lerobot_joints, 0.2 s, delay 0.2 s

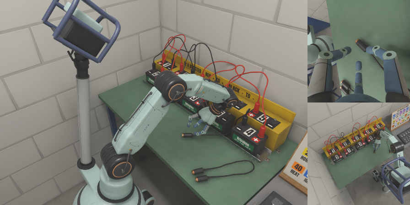R joints 11 27 86 21 88 25, 415 3 75, -44 41 -80, 59 -55 -60, 43, tips 0 -30 146, 26 15 147, -26 15 147. Torso joints 126. Base. Camera -265 -626 949, 45 65 -61, 80 -60 -5
{"j1.pos": 10.8, "j2.pos": 26.7, "j3.pos": 86.2, "j4.pos": 20.7, "j5.pos": 88.1, "j6.pos": 25.0, "grip.pos": 30, "thumb_x.pos": 0.0, "thumb_y.pos": -29.6, "thumb_z.pos": 146.4, "index_x.pos": 25.6, "index_y.pos": 14.5, "index_z.pos": 146.7, "middle_x.pos": -25.9, "middle_y.pos": 14.9, "middle_z.pos": 147.0, "t1.pos": 126.4, "forward.pos": 0.0, "left.pos": 0.0, "turn_left.pos": 0.0}

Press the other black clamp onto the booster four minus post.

{"j1.pos": 9.6, "j2.pos": 29.7, "j3.pos": 88.4, "j4.pos": 22.1, "j5.pos": 85.9, "j6.pos": 23.8, "grip.pos": 30, "thumb_x.pos": 0.0, "thumb_y.pos": -29.4, "thumb_z.pos": 146.2, "index_x.pos": 25.7, "index_y.pos": 14.5, "index_z.pos": 146.8, "middle_x.pos": -25.4, "middle_y.pos": 15.0, "middle_z.pos": 146.5, "t1.pos": 126.3, "forward.pos": 0.0, "left.pos": 0.1, "turn_left.pos": 0.0}
